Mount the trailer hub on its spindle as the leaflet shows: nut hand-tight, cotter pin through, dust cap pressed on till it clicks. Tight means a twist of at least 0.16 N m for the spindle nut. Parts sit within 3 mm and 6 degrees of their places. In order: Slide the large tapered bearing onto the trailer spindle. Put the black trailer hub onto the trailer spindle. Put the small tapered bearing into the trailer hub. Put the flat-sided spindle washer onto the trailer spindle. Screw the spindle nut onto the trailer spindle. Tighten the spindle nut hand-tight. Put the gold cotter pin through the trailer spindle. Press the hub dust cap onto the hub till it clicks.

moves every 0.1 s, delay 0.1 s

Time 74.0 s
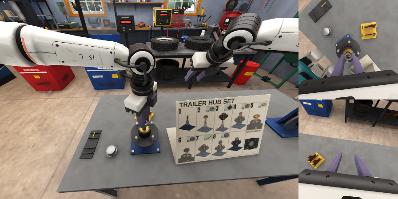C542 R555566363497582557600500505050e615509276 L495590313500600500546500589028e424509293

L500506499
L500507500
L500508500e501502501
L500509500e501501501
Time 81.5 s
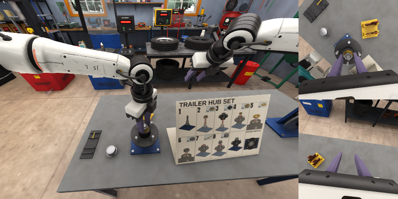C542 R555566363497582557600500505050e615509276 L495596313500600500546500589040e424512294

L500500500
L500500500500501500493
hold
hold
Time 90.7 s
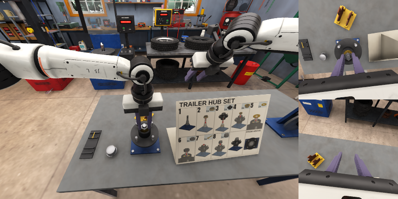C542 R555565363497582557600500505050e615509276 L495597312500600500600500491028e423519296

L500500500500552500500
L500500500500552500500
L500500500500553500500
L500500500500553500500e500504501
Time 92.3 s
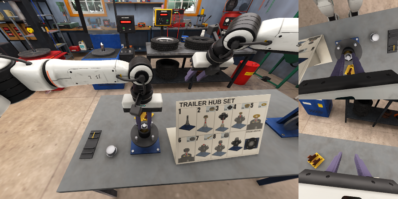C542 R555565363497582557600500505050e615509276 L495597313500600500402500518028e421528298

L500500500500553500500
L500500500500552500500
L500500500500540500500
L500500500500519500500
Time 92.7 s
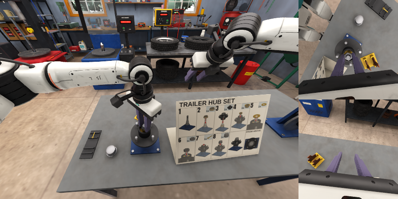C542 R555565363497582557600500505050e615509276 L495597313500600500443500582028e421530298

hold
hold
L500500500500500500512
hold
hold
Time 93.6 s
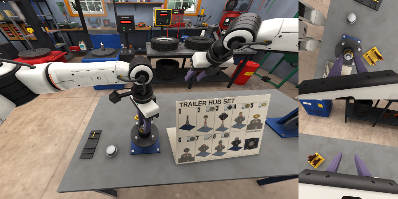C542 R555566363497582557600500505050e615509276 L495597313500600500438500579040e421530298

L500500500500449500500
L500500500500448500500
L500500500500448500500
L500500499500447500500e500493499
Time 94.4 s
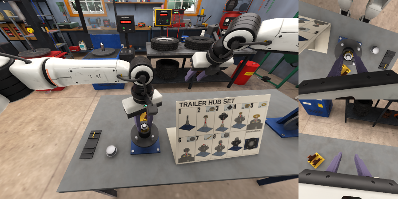C542 R555565363497582557600500505050e615509276 L495597312499600500430500429040e422526297

L500500500500448500500
L500500500500447500500
L500500500500447499500e500494499
L500500500500448500500
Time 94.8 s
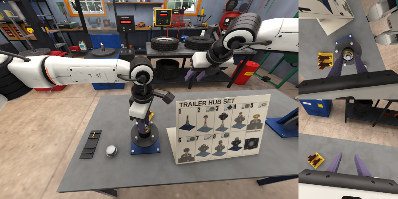C542 R555566363497582557600500505050e615509276 L495597313500600500493500400040e422524297

L500500500500448500500
L500500500501448500500
L500500500500448500500
L500500500500447500500e500491498
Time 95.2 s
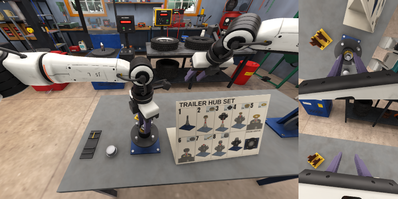C542 R555566363497582557600500505050e615509276 L495597313500600500566500425040e422522297

L500500501500447500500
L500499500500448500500
L500500500500448500500
L500500500500448500500
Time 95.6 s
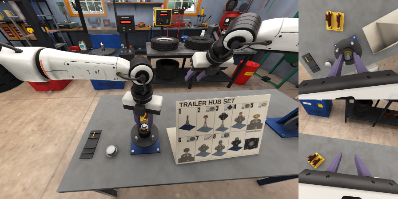C542 R555565363497582557600500505050e615509276 L495597313500600500600500497040e423518296

L500500500500448500500
L500500500500448500500
L500500500500447500500
L500500500500451500500e504489498
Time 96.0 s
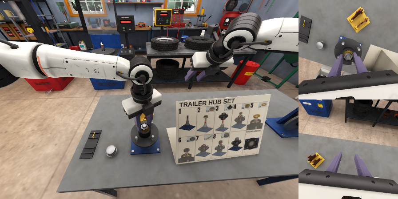C542 R555565363497582557600500505050e615509276 L495597313500600500565500576040e423516295

L500500500500470500500
hold
hold
L500500500500500500493
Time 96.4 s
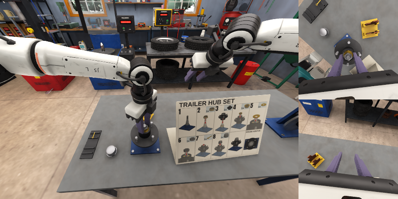C542 R555566363497582557600500505050e615509276 L495597313500600500551500586040e424514295

hold
hold
L500500500500500500493
hold
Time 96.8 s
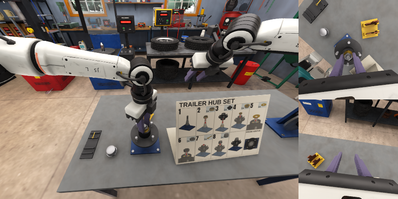C542 R555566363497582557600500505050e615509276 L495597313500600500550500586028e424514295

L500500500500500500493
hold
L500500500500500500493
L500500500500504500500
L500500500500523500500
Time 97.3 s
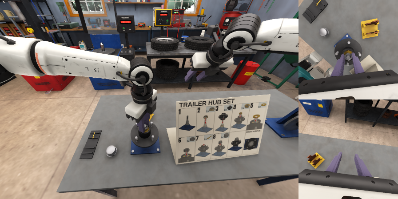C542 R555566363497582557600500505050e615509276 L495597313500600500553500585028e424514295

L500500500500542500500
L500500500500550500500
L500500500500552500500
L500500500500553500500
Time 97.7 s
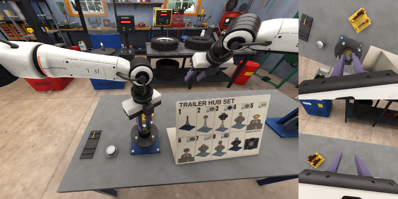C542 R555566363497582557600500505050e615509276 L495597313500600500595500530028e423518296

L500500500500553500500
L500500500500552500500
L500500500500552500500
L500500500500553500500
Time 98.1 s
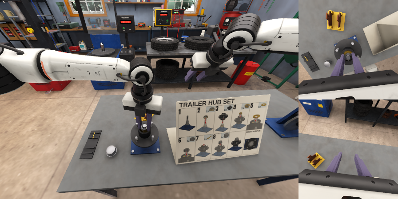C542 R555566363497582557600500505050e615509276 L495597313500600500592500461028e422521297

L500500500500553500500e499502500
L500500500500552500500
L500500500500552500500
L500500500500552500500
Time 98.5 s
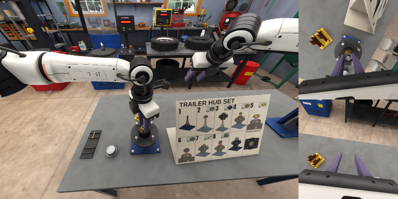C542 R555566363497582557600500505050e615509276 L495597313500600500526500403028e422523297

L500500500500552500500
L500500500500553500500
L500500500500553500500
L500500500500552500500
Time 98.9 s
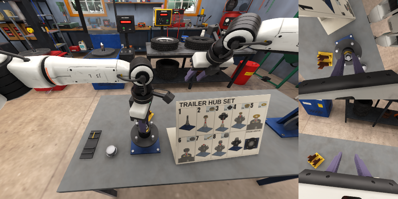C542 R555565363497582557600500505050e615509276 L495597313500600500457500410028e422526297

L500500500500552500500
L500500500500553500500
L500500500500553500500e500501500
L500500500500552500500
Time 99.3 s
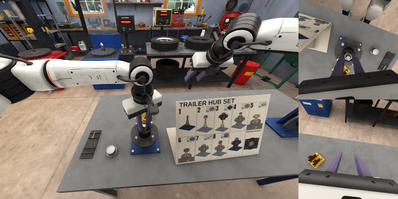C542 R555565363497582557600500505050e615509276 L495597313500600500402500478028e422528298

L500500500500552500500
L500500500500553500500
L500500500500553500500
L500500500500552500500
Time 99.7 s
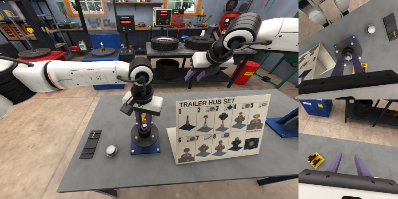C542 R555565363497582557600500505050e615509276 L495597313500600500417500555028e421529298

L500500500500548500500
L500500500500530500500
L500500500500511500500
hold
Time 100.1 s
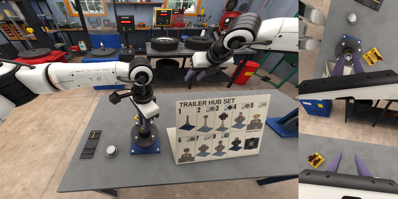C542 R555565363497582557600500505050e615509276 L495597313500600500451500587028e421531298

hold
L500499500500499500512
hold
L500499500500500500500
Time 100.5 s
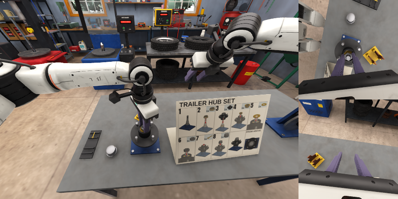C542 R555565363497582557600500505050e615509276 L495597313500600500450500587028e421531298

hold
L500500500500496500500
L500501500500478500500
L500501500500458500500e502495500
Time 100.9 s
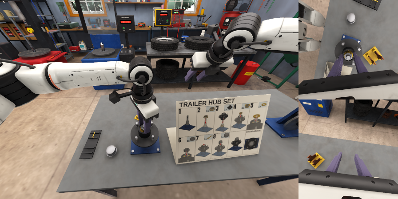C542 R555565363497582557600500505050e615509276 L495597313500600500444500583040e421530298

L500500500500449500500
L500499500500448500500
L500500500500448500500
L501500500500447500500
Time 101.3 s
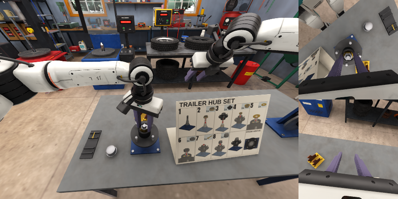C542 R555566363497582557600500505050e615509276 L495597313500600500401499512040e422528298

L500500500500447499500
L500500500500448499500e499494499
L500500500500448500500
L500500500500448500500
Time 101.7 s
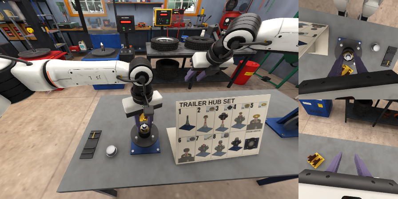C542 R555566363497582557600500505050e615509276 L495597313500600500417500444040e422526297

L500500500500448500500
L500500500500447500500
L500500500500447500500
L500500500500448500500e501493499
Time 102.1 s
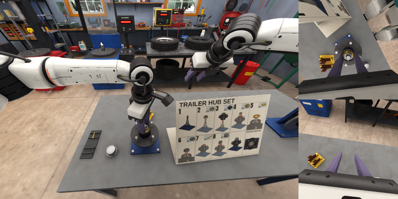C542 R555566363497582557600500505050e615509276 L495597313500600500493500400040e422525297

L500500500500448500500
L500500500500448499500
L500500500500448500500
L500500500500447500500
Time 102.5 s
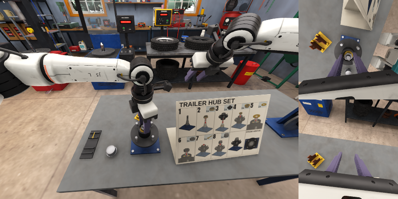C542 R555566363497582557600500505050e615509276 L495597313500600500559500419040e422522297

L501500500500447500500
L500500500500448500500e502489498
L500500500500448500500
L500500499500448500500
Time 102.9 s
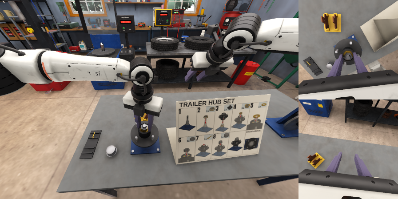C542 R555566363497582557600500505050e615509276 L495597313500600500599500487040e423519296

L500500499500448500500
L500500500500448500500
L500500500500447501500
L500500500500451501500
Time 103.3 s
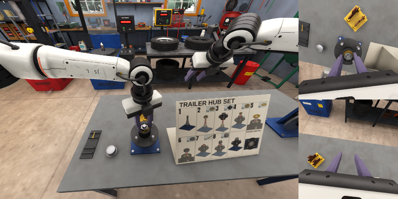C542 R555566363497582557600500505050e615509276 L495598312500600500572500570040e424516296

L500499501500470500500
L499499501500490500500
L499500500
L500501500500500500493
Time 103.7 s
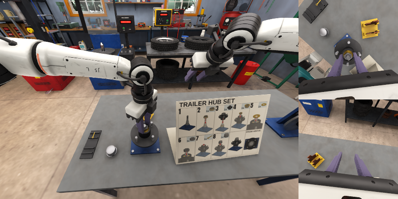C542 R555566363497582557600500505050e615509276 L495597313500600500550500586040e424514295

hold
L500500500
hold
hold
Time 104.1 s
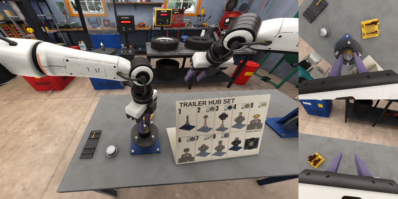C542 R555566363497582557600500505050e615509276 L495597313500600500550500586033e424514295

L500500500500500500493
hold
L500500500500500500493
hold
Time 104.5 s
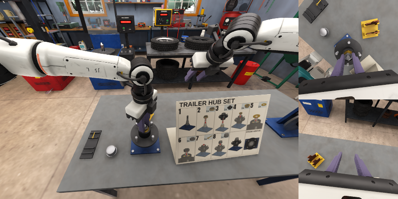C542 R555566363497582557600500505050e615509276 L495597313500600500550500586028e424514295

L500500500500500500493
L500500500500504500500
L500500500500522500500
L500500500500541500500
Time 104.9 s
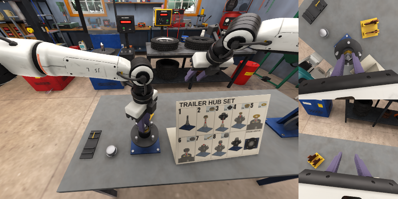C542 R555566363497582557600500505050e615509276 L495597313500600500562500578028e424515295

L500500500500548500500
L500500500500550500500
L500500500500551500500
L500500500500550500500
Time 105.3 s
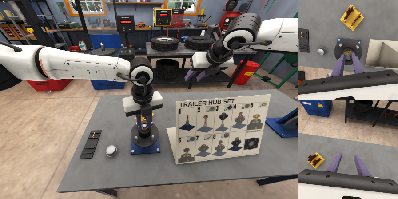C542 R555566363497582557600500505050e615509276 L495597313500600500599500513028e423519296

L500500500500550500500
L500500500500550500500e500504501
L500500500500550500500
L500500500500551500500
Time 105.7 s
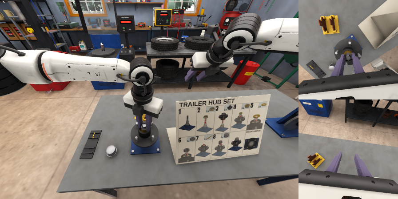C542 R555566363497582557600500505050e615509276 L495598313500600500581500441028e422522297

L500500500500551500500
L500500500500550500500
L500500500500550500500
L500500500500550500500
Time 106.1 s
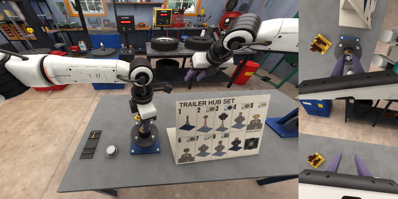C542 R555566363497582557600500505050e615509276 L495598313500600500516500401028e422525297

L500500500500551500500
L500500500500551500500e500501500
L500500500500550500500
L500500500500550500500
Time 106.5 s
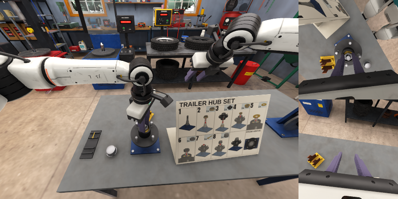C542 R555565363497582557600500505050e615509276 L495597313500600500435500424028e421526297

L500500500500550500500
L500500500500550500500
L500500500500551500500
L500500500500547500500
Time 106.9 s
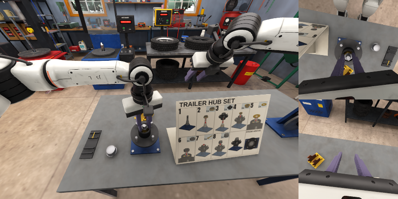C542 R555565363497582557600500505050e615509276 L495598313500600500401500490028e421528298

L500500500500529500500
L500500500500511500500
hold
hold
